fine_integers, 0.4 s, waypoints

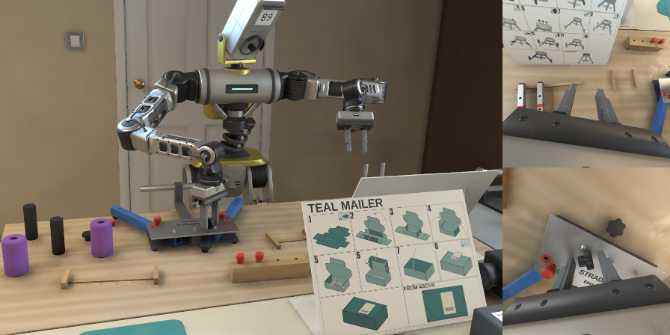R 481 -198 60, 0 0 -100, 64 -77 0, 42. L 457 275 253, 57 -15 -81, -26 -97 -1, 36. Base. Camera 1925 -550 670, -91 30 -28, 30 95 4
48079,-19795,6006,29520,10668,-53,4216,45685,27548,25314,28941,-3812,9399,3625,0,0,0

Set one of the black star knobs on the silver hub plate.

48069,-19794,6024,29523,10665,-47,3816,45683,27546,25312,28940,-3812,9400,3625,-1,-2,1
